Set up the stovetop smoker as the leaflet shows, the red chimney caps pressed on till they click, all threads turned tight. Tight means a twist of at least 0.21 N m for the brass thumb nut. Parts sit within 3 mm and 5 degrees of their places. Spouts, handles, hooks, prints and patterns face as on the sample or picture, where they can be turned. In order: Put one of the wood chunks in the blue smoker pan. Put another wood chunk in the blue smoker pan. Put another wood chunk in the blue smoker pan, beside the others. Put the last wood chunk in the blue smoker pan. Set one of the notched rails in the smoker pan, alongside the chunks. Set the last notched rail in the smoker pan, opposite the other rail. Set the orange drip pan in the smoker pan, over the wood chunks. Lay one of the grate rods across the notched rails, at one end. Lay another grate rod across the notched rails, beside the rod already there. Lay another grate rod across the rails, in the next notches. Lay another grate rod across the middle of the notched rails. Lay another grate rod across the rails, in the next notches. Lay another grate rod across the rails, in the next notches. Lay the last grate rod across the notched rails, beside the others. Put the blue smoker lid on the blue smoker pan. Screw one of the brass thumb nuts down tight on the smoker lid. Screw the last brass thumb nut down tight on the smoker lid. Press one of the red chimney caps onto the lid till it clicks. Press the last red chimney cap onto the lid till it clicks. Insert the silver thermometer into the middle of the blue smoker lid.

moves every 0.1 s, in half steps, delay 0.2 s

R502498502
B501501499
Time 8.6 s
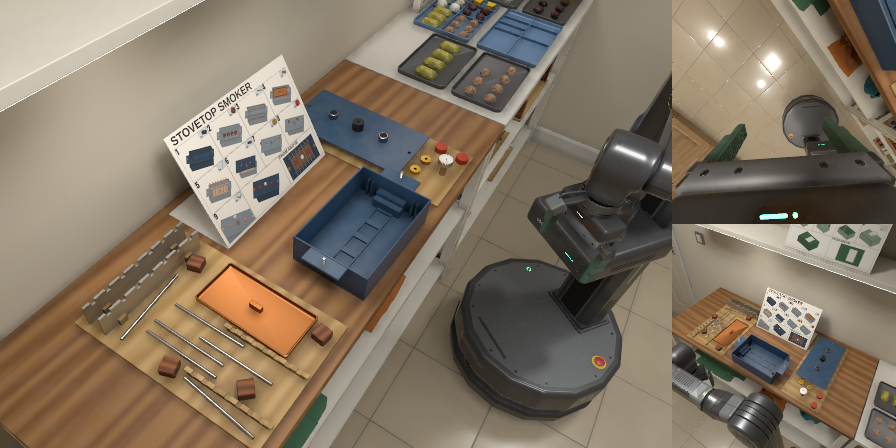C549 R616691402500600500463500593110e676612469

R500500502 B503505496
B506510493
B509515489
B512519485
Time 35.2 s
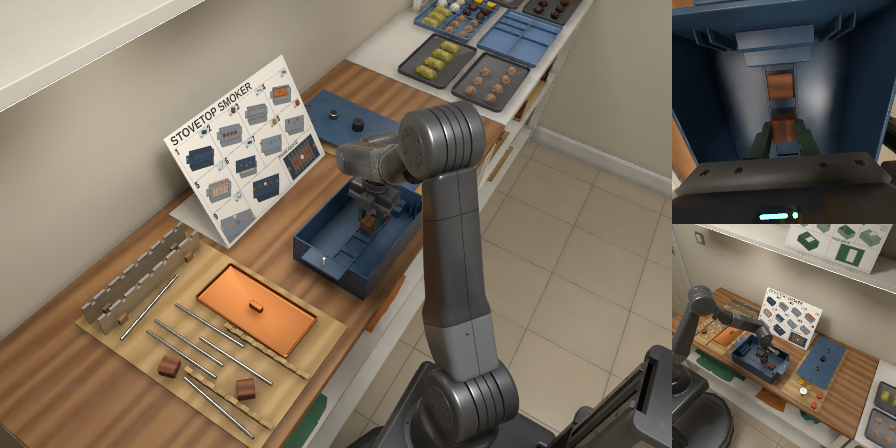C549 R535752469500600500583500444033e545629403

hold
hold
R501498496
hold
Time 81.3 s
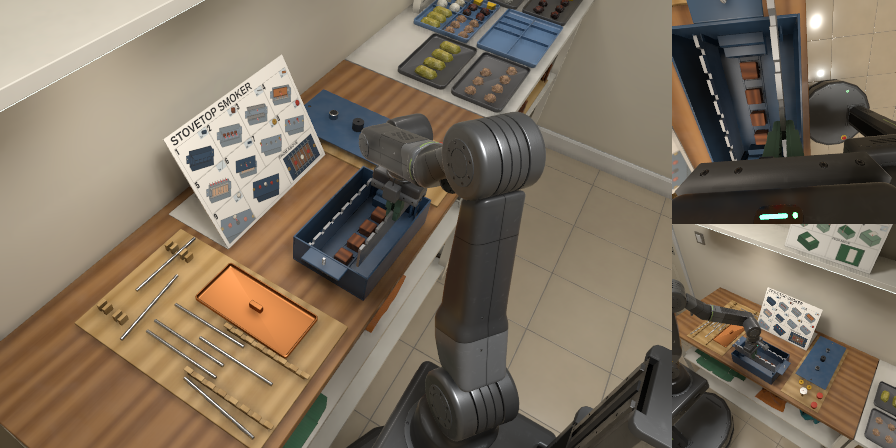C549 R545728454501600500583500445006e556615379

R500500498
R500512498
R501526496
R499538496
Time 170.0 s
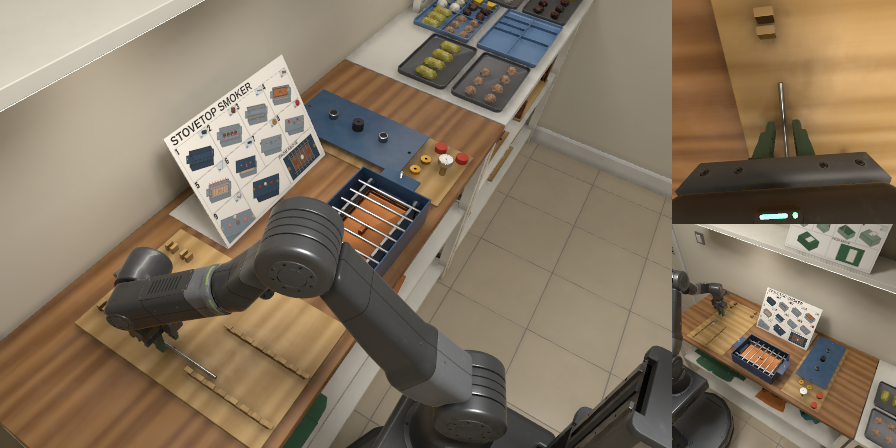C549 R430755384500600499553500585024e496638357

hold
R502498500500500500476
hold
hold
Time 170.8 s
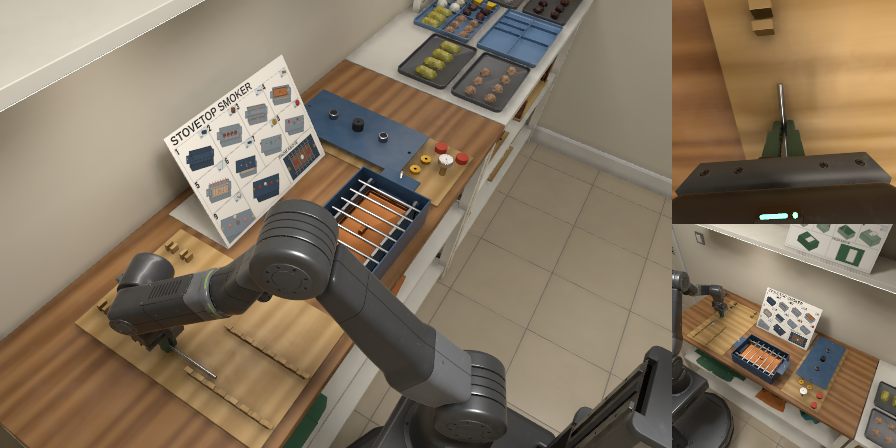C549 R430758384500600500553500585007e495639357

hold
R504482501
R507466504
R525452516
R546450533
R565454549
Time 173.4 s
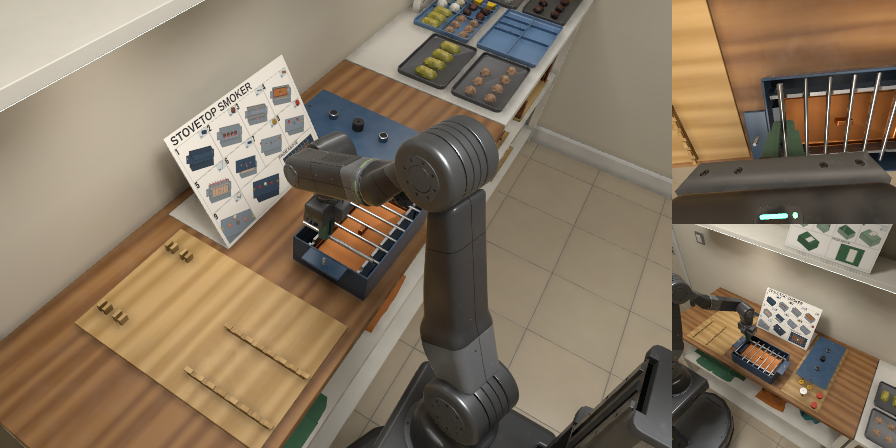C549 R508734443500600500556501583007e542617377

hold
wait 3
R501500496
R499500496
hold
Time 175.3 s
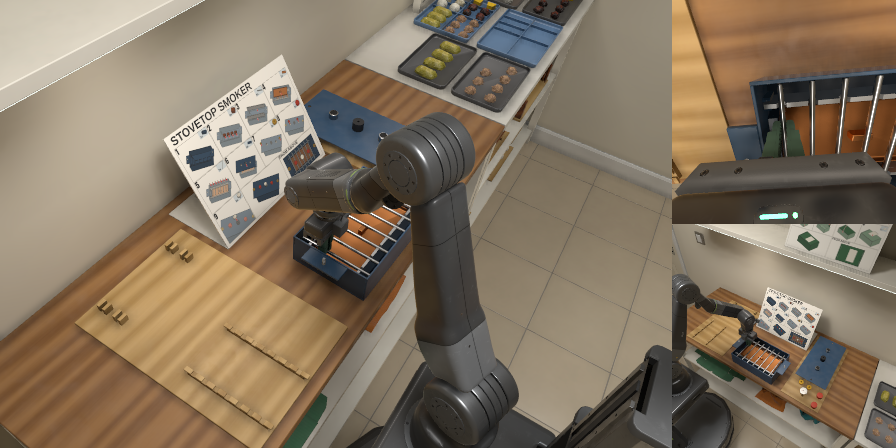C549 R508746442500600500556500583007e536622384

hold
R502498498
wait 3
R500486498
R500470498
R500454498
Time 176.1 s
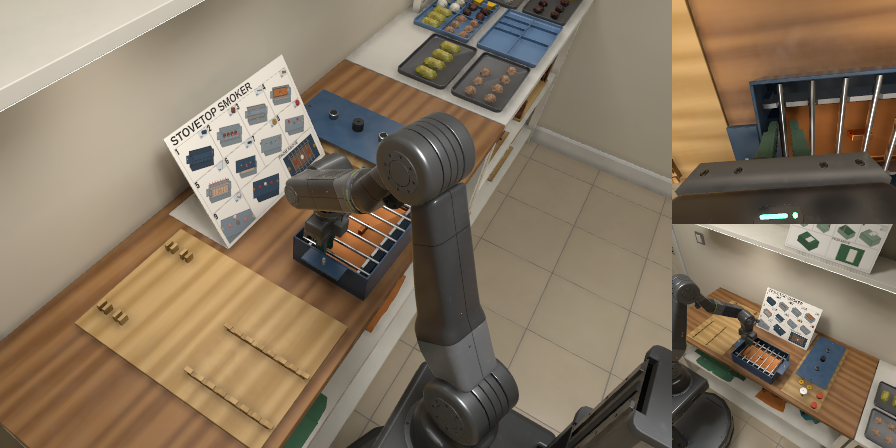C549 R508746442500600500556500583017e536621384

R500446498
R500450498
R500458498
R500470498
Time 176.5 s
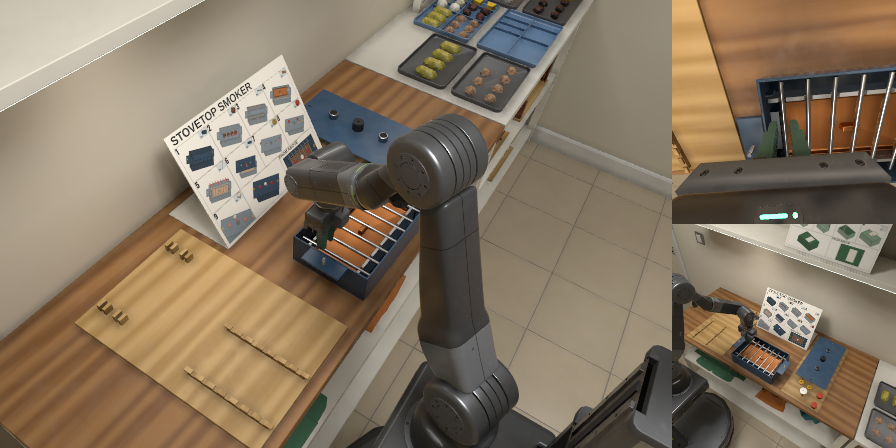C549 R508739442500600500556500583017e540619380

R502478498
hold
hold
hold
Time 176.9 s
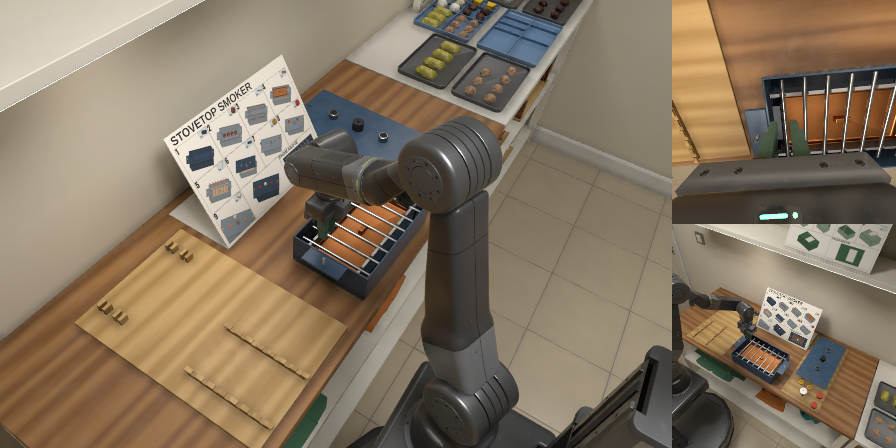C549 R508731442500600500556500583017e543617376

R500498498
hold
B500493500
B500482500
B500469500
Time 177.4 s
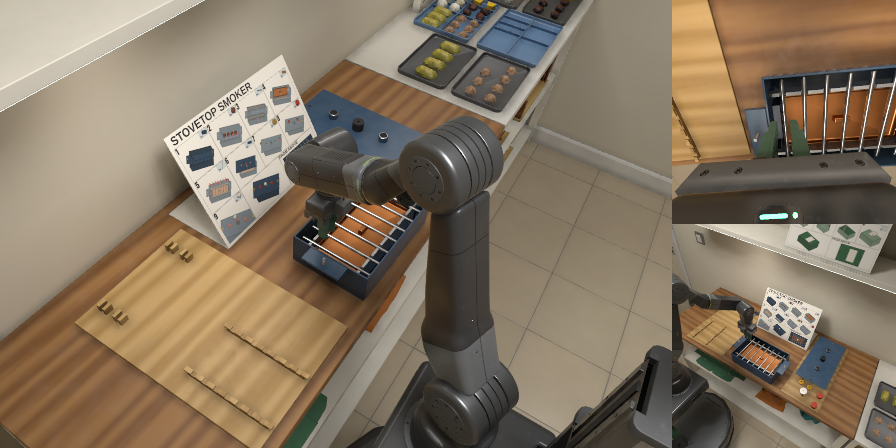C549 R508730442500600500556500583017e543617376

B500458500
B500448500
B500441500
B500437499
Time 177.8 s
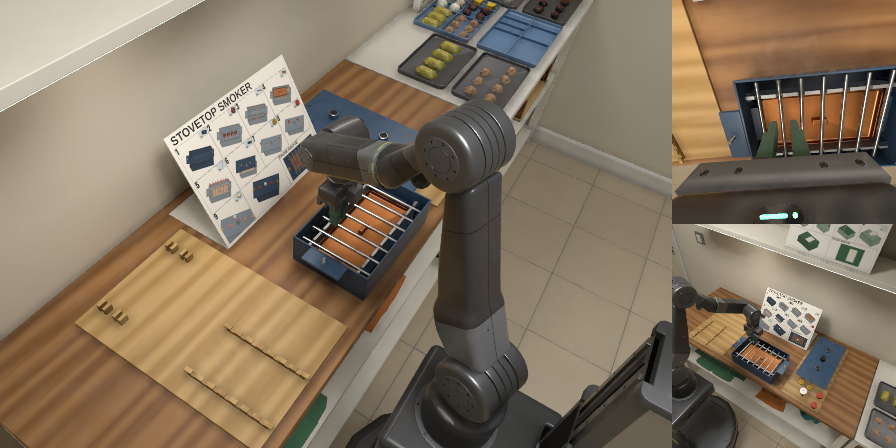C549 R516730454500600500556500583017e549617386

B499436499
B499438500
B500442500
B500449500
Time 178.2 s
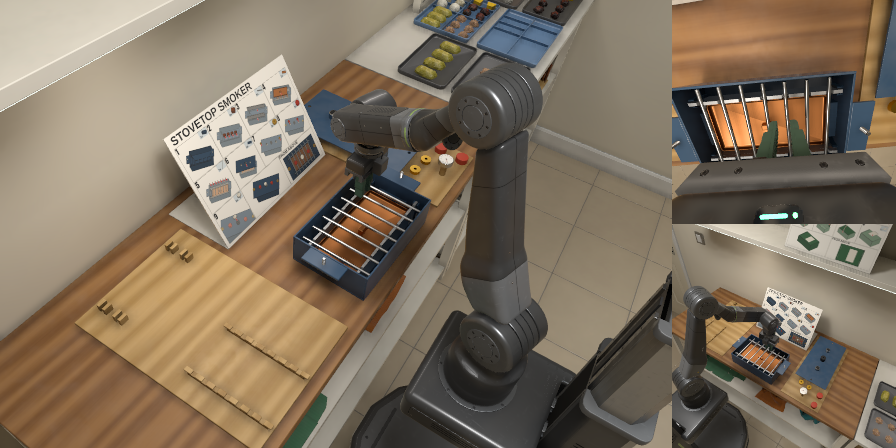C549 R531730478500600500556500583017e563617409

B500457499
R499498496 B500468500
B500480500
hold
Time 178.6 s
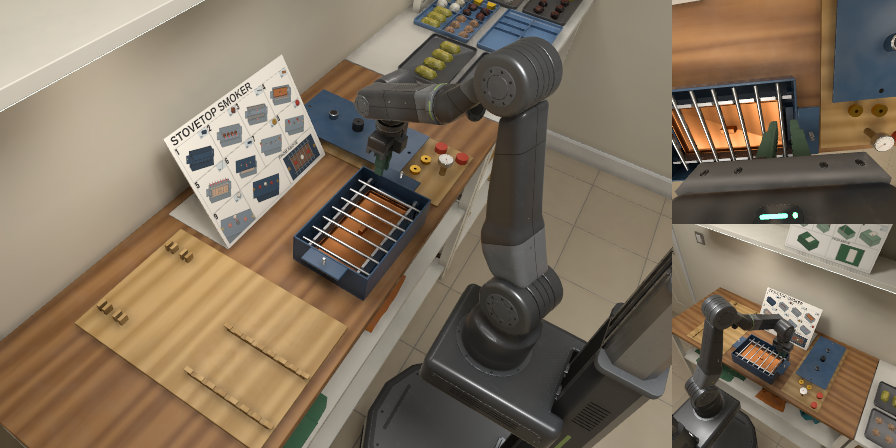C549 R541731494500600499556501583017e576617428

hold
R500496498500502500535 B500500500
R500486508500510500500
R498476520500520500500
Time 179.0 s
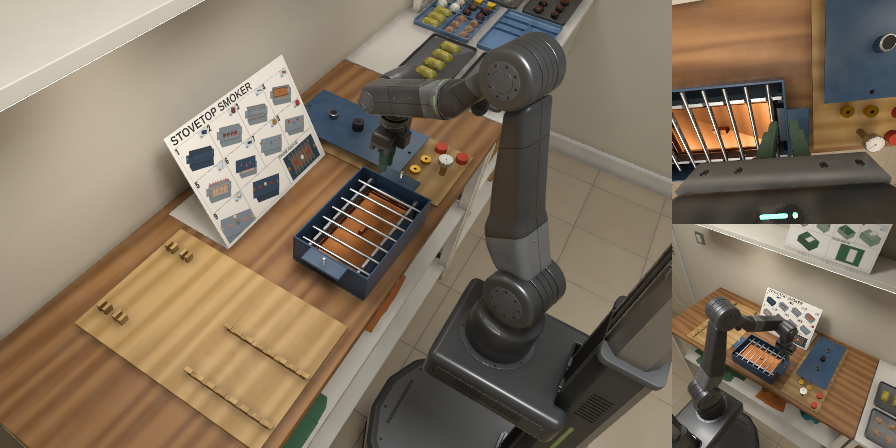C549 R544730498500600500556500583017e578617432

R493478533500530500500
R490486545500534500500
R488496553500536500500
R488500555502536500500
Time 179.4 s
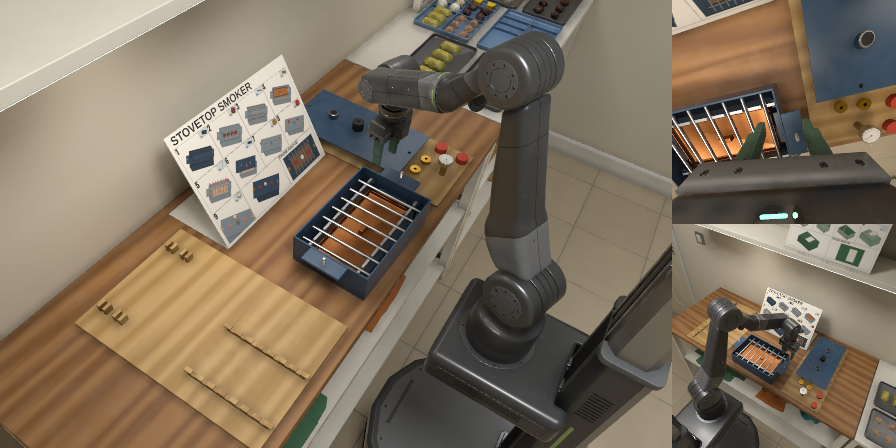C549 R543727503500600499567501574052e578617434

R488504553502536500500
R490506553500536500500
R490506553500536500500
R488506553500536500500
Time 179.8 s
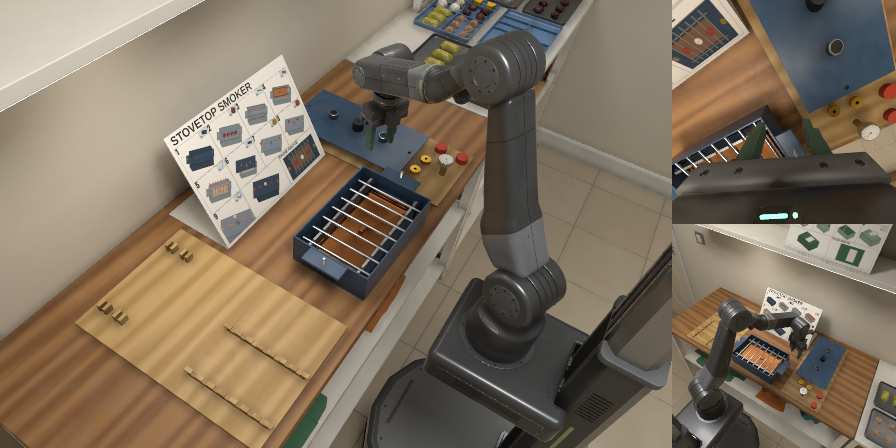C549 R541727514500600500584500554052e575621442

R488506553502536500500
R488508553502536500500
R489508551500536500500
R489506551500536500500
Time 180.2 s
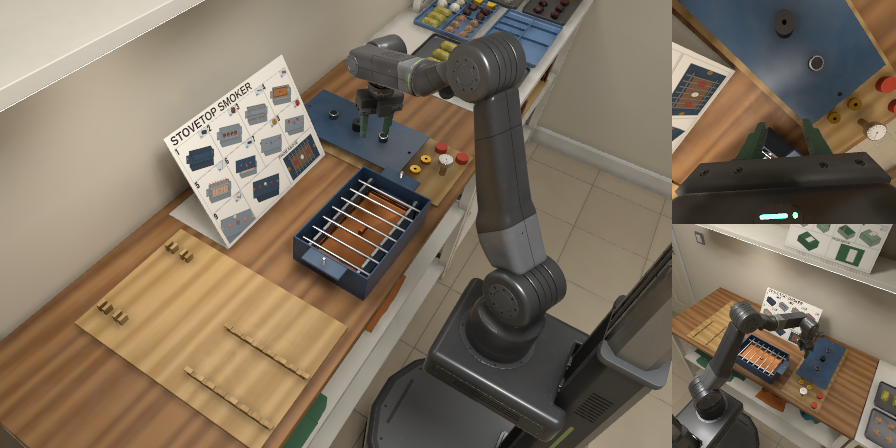C549 R538729528500600500597500526052e571627451

R488506553502536500500
R490506553502536500500
R490508553500536500500
R488508553500536500500
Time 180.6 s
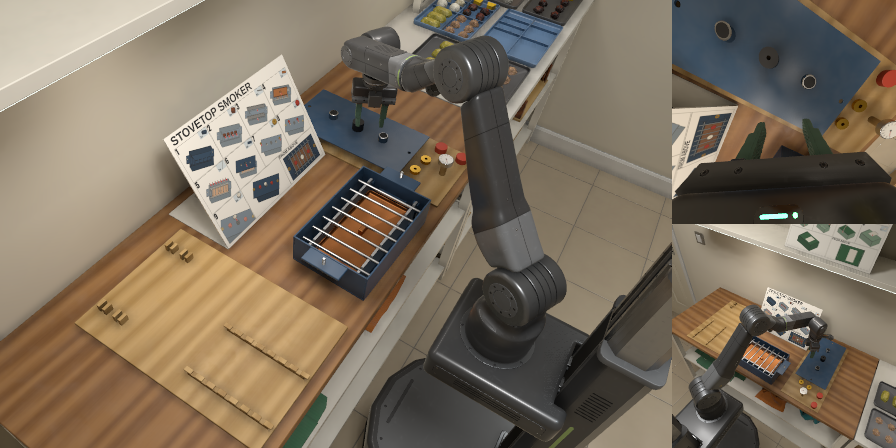C549 R536730538500600500600500502052e567634460

R487508550500536500500
R489508551502536500500
R489512551502536500500
R489516549500536500500
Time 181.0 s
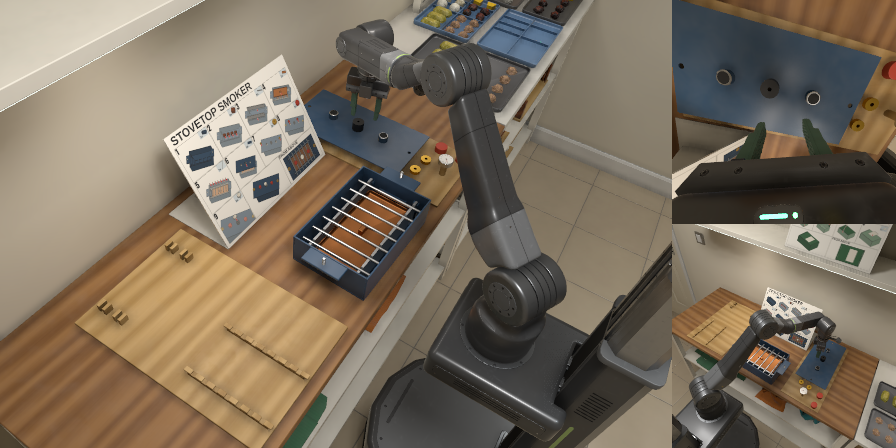C549 R533732550500600499597500475052e564643468

R492526537500530500500
R495532523502524500500
R498528510
R500520502500504500500
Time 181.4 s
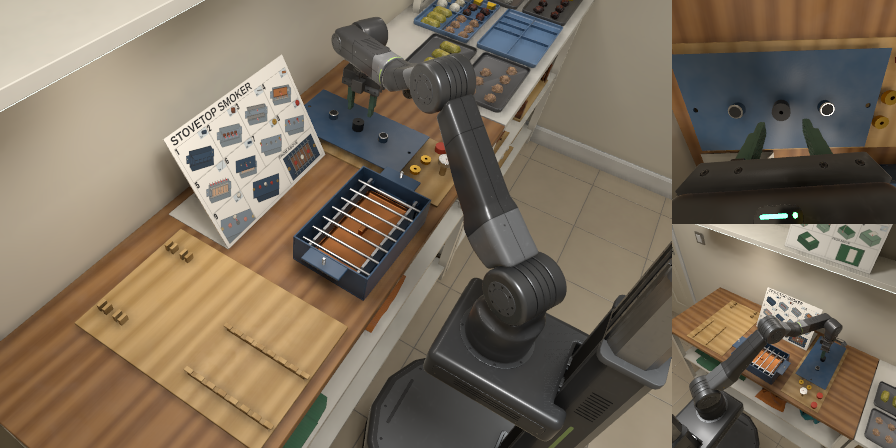C549 R531738561500600499586500449052e561654477

R500510498
hold
hold
hold
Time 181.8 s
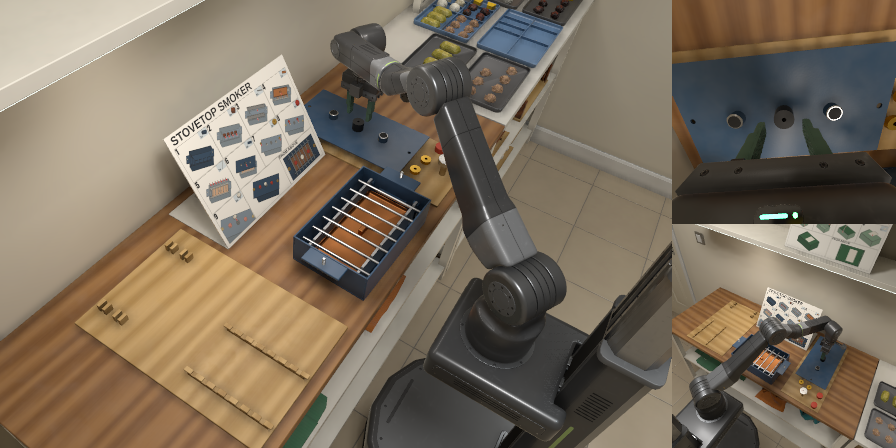C549 R530742563500600499584500445052e560657479

hold
R500514498
R500530498
R500540498
R501538496
R501532496
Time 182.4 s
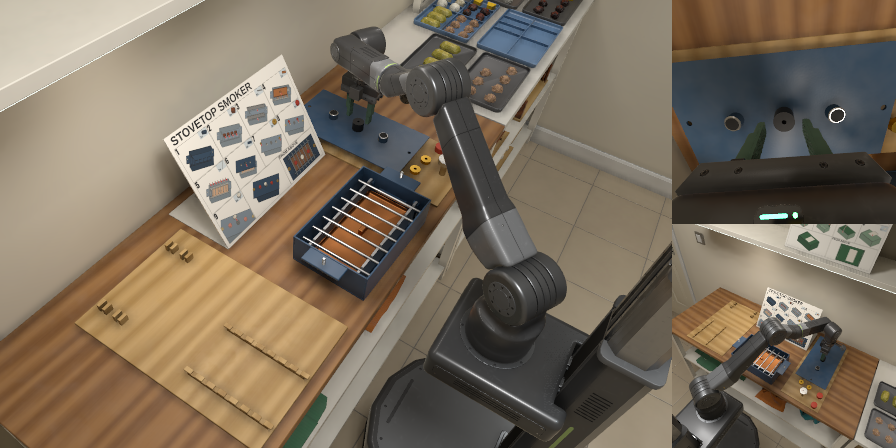C549 R530745563500600500584500446052e560658479

R501522496
R500510498
hold
hold
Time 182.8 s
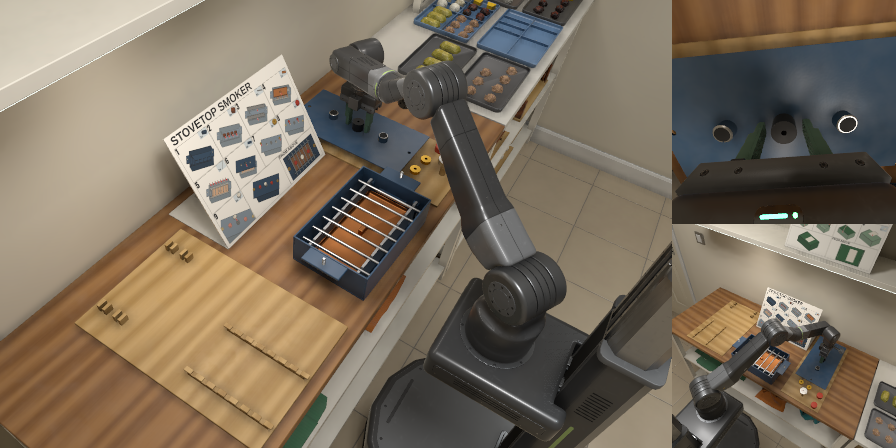C549 R530752562500600499584500446052e559661481

R500498498500500500460
R500498498500500500460
R501498496500500500460
R501498496502500500460
R500498498502500500490
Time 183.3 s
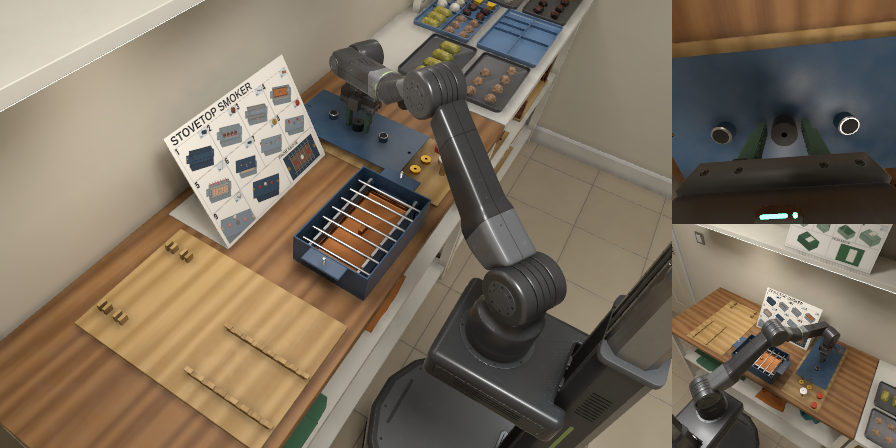C549 R530753563500600499584500446037e559661481

R500498498500500500490
R500498498500500500490
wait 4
R509482498
R519468498500498500500
R543448501502490500500
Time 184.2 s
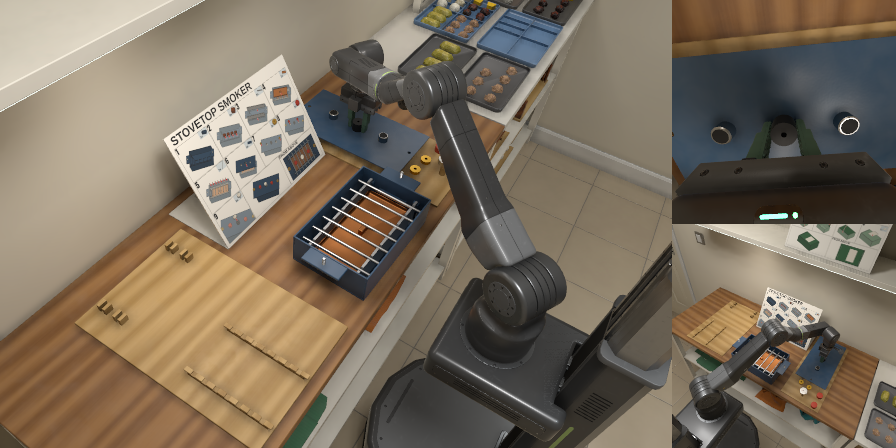C549 R531753562500600500584500446034e559661481

R566432500502484500500
R582426498500476500500
R585430488500468500500
R575432467500464500500
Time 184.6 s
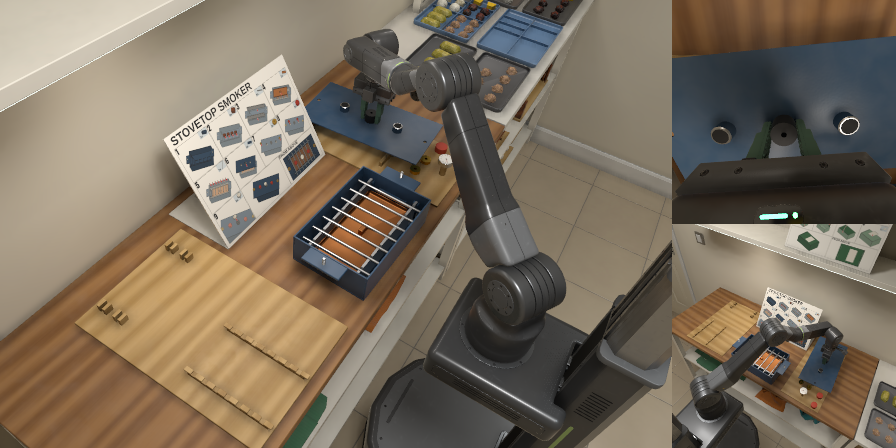C549 R541743563500600500589500454034e564654479

R561430444500464498500
R538440420500464498500
R515452401500464500500
R497464391500462500500
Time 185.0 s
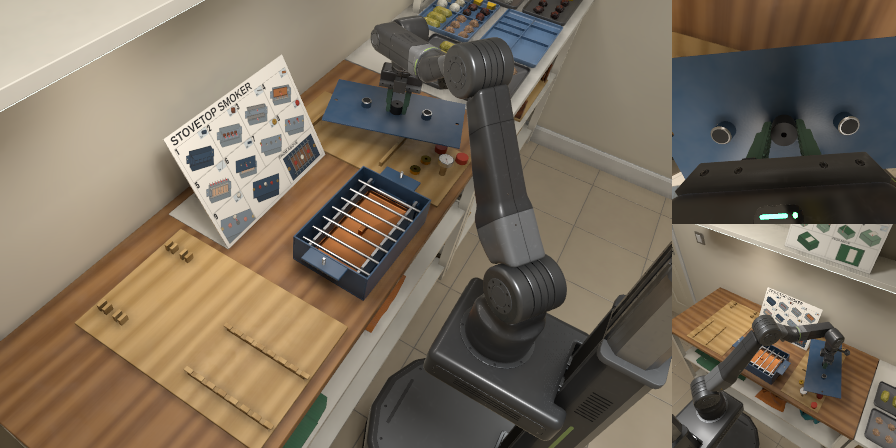C549 R555731557500600500597500477034e574641471

R487470389500462500500
R479478389500464500500
R477482389500464500500
R475486390498462500500
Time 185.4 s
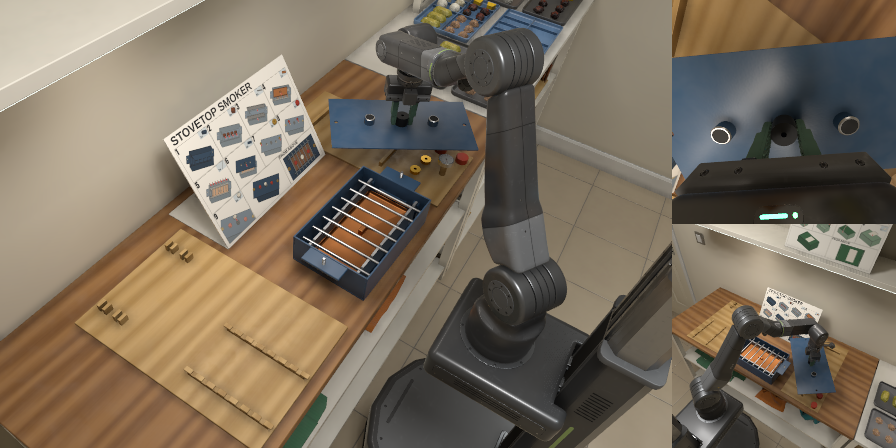C549 R555724532500600500600500510034e579626454

R471488391498462500500
R468492395500464500500
R467494397500464500500
R464496400500462500500
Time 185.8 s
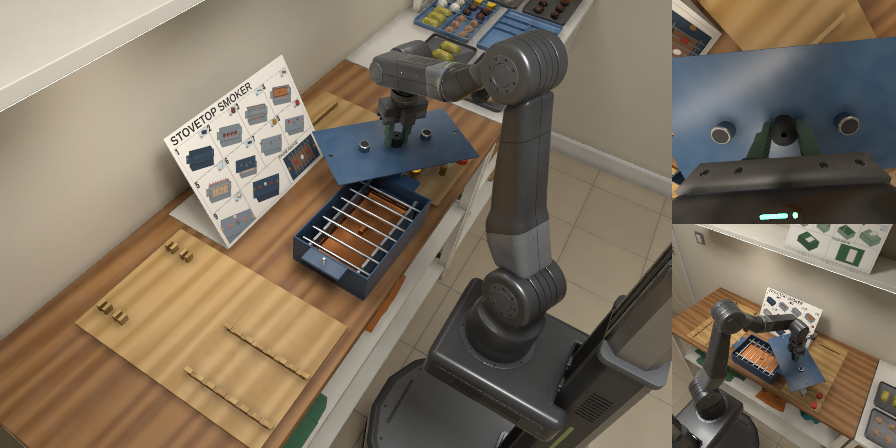C549 R550722512500600500594500535034e581618437

R462500402500462500500
R462502404498464500500
R461502406498464500500
R461506408500464500500
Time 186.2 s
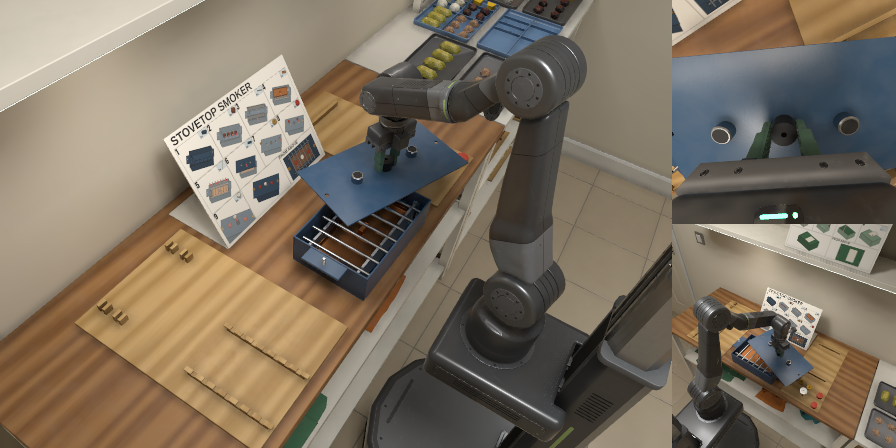C549 R542723488501600500578499563034e583613424

R464510410500466502500
R472512424500476502500
R482514443500488500500
R491516467
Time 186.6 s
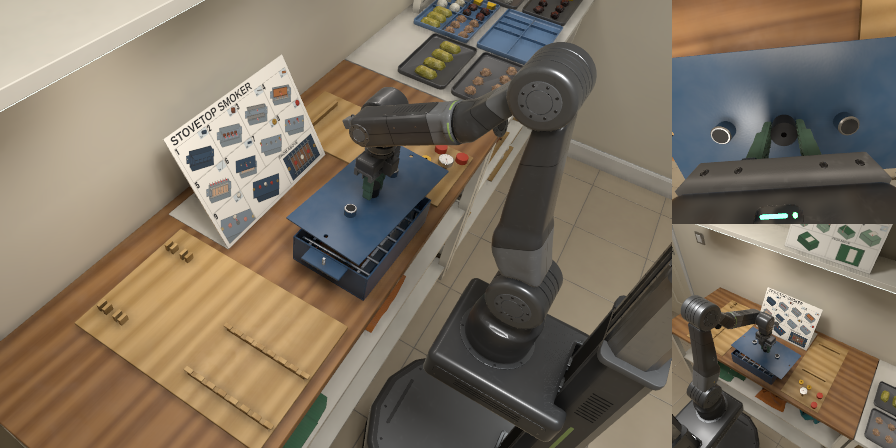C549 R534726470500600500561499580034e584611415

R496514489
R500506500
hold
hold
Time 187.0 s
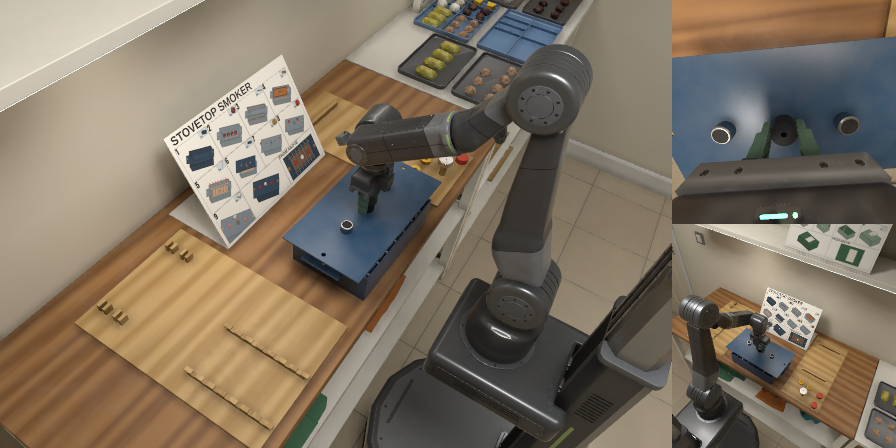C549 R532730462501600500556499583034e583612413

R500494498
R500494498500498500500
hold
hold
hold
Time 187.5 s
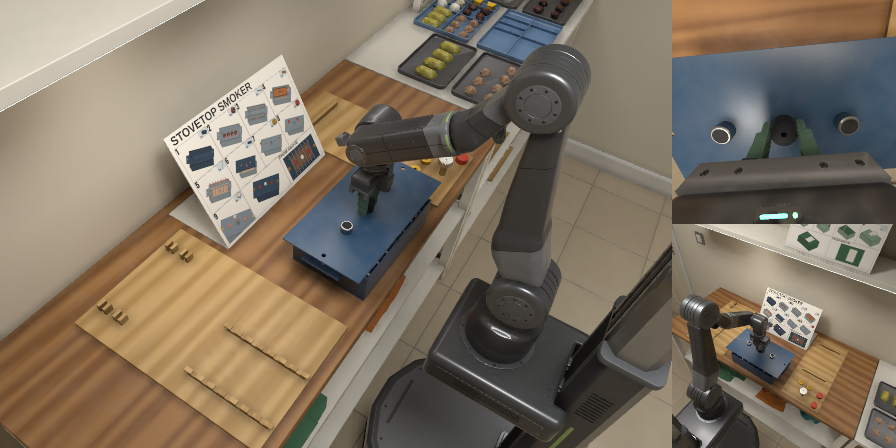C549 R532731462501600500556499583034e582612414

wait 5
R502502500
R504510501500500502500
R502514500
R502508500
R500502498
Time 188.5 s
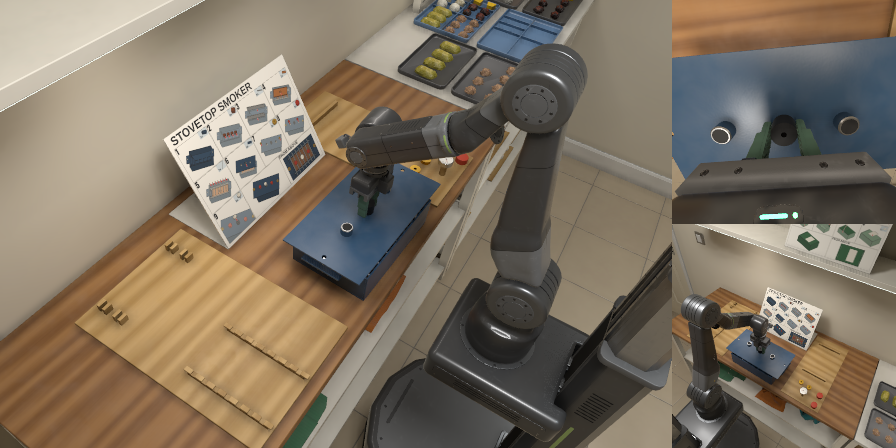C549 R532732463500600500556500583034e581612415

hold
R502494498
hold
hold
hold
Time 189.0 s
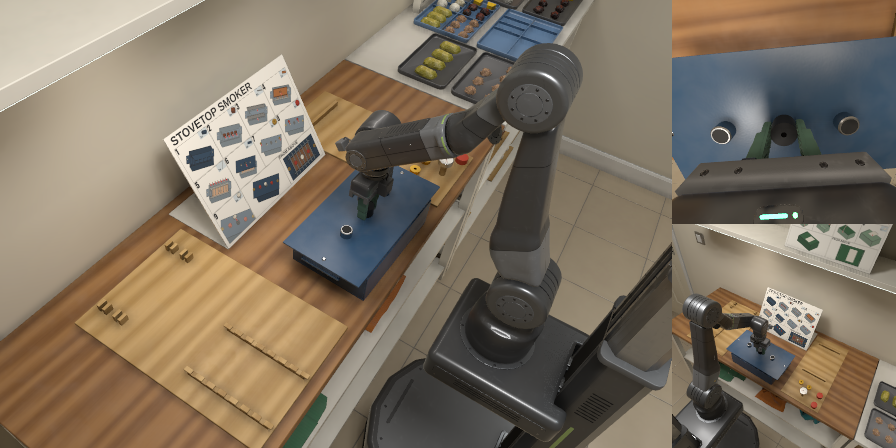C549 R532734463500600500556500583034e580612415

R500502498
R500510498
R502510498
R502506500
hold
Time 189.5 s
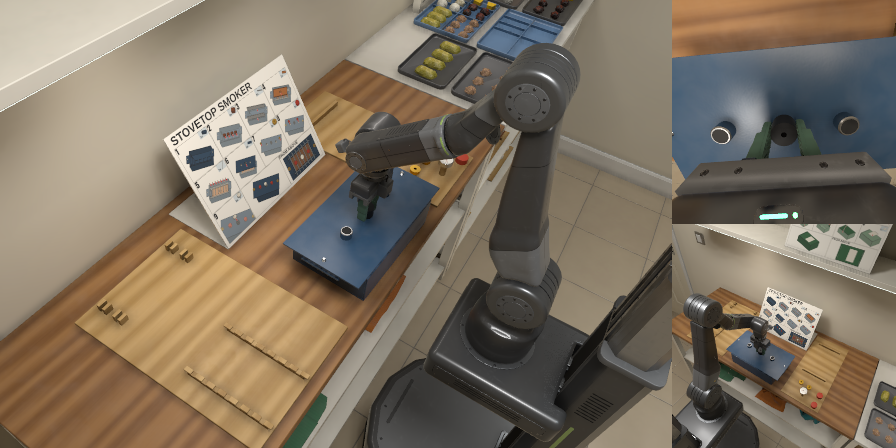C549 R532736463500600500556500583034e579613416

hold
R500496498
hold
R500500498500500500512
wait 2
